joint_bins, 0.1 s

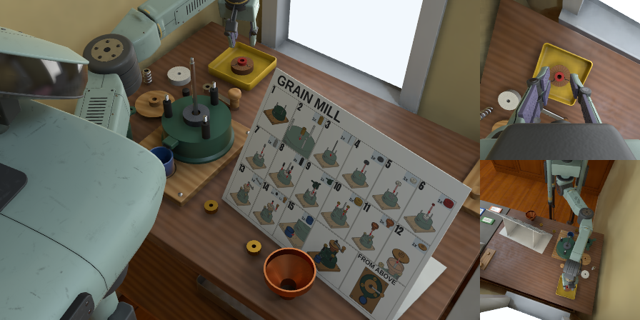R joints -32 97 85 50 95 84 150, 964 90 97, 27 5 -96, 20 -98 1, 36. Torso joints 612. Base. Camera -173 -460 1004, 61 30 -73, 44 -90 -1

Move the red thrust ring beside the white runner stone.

127 125 130 131 130 125 126 77 128 128 128 128
